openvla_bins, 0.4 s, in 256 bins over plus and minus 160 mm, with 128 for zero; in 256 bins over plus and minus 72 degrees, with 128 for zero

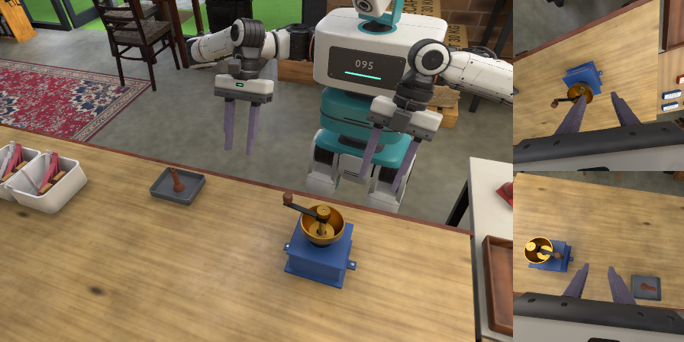R -42 -58 843, -9 93 35, -92 -22 33, 46. L 266 16 750, -19 87 46, 83 39 -39, 60. Base. Camera 1695, -7 -72 -69

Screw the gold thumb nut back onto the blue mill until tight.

128 128 128 128 128 128 92 131 127 128 127 126 128 119 128 128 128
